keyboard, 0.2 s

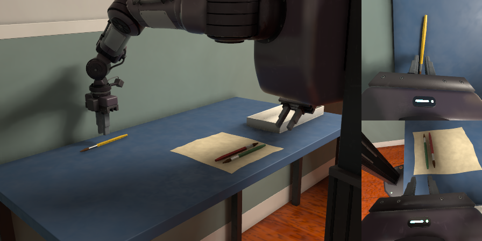R 318 373 1188, -57 64 -52, -68 -1 74, 30. L -268 386 1230, -2 100 2, 77 3 -64, 16. Base. Camera 434, -1 28 96, 100 3 0

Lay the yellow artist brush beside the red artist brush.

L> d1 s2
